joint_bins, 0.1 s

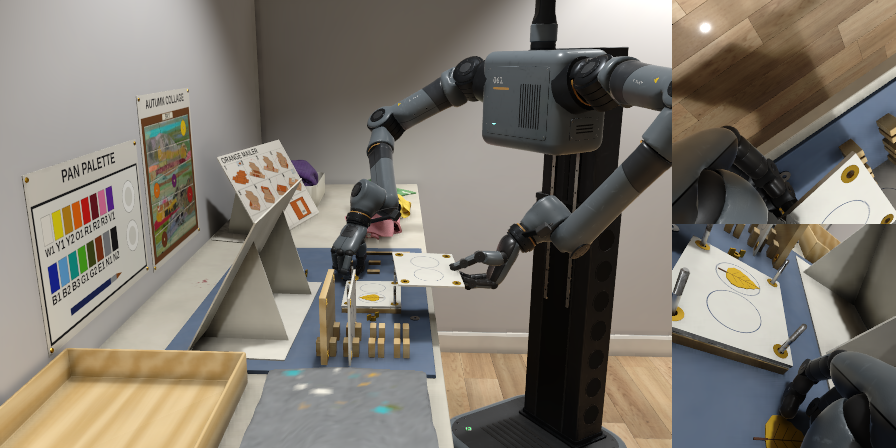R joints 41 53 -81 100 19 -35 59, 543 -113 8, 0 -1 -100, 87 49 0, 19, tips 17 22 108, 26 70 109, 6 44 67, -13 41 60. L joints 44 88 -100 116 -59 -25 -44, 485 233 121, 89 -45 0, -1 -1 100, 0, tips 17 -40 123, 24 -55 125, 6 -53 125, -13 -52 121. Torso joints 735. Base. Camera 1277 1236 557, -44 -86 -26, -89 46 -2

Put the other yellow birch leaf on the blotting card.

129 130 128 131 129 127 128 42 128 128 128 128 128 129 128 128 129 128 128 128 128 128 128 128 128 128 128 0 128 128 128 128 128 128 128 128 128 128 128 128 128 128 128 128
